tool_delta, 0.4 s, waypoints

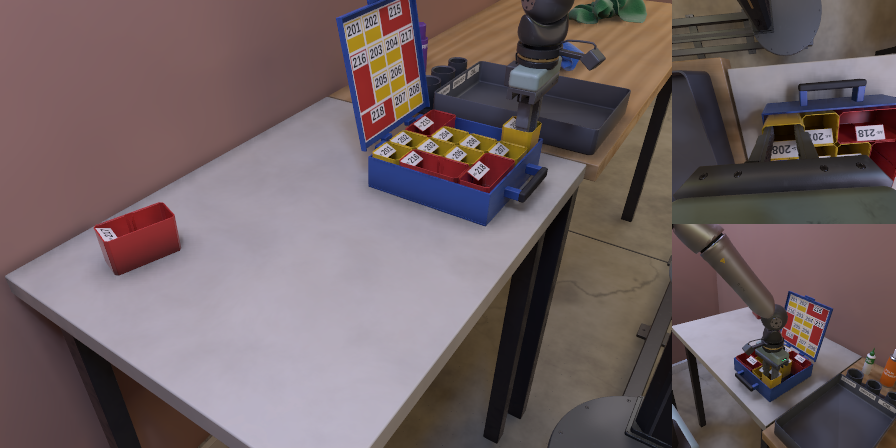R 313 458 925, 0 100 0, -59 0 -81, 29. Camera 540, -2 57 82, 100 3 0

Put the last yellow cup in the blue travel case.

R500499525500500502503
